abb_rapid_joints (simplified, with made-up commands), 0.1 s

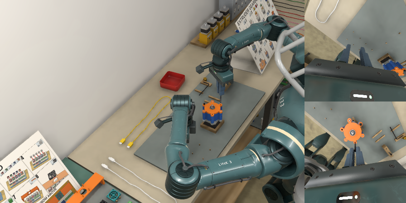R joints 101 18 -84 98 -78 99 -162, 406 -15 190, 0 -1 -100, 90 -45 0, 7. L joints 116 65 -108 121 -78 89 -90, 376 265 144, 0 0 -100, 57 -82 0, 29. Torso joints 379. Base. Camera -209 940 1193, 54 -50 -68, -74 -66 -10
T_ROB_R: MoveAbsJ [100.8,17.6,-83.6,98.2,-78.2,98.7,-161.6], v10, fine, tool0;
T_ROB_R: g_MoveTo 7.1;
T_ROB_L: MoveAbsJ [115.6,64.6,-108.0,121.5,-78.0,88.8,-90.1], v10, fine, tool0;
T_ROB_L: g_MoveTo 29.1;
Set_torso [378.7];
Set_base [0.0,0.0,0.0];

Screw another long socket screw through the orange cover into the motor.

T_ROB_R: MoveAbsJ [99.5,17.5,-84.2,98.7,-79.5,98.1,-164.6], v80, fine, tool0;
T_ROB_R: g_MoveTo 0.0;
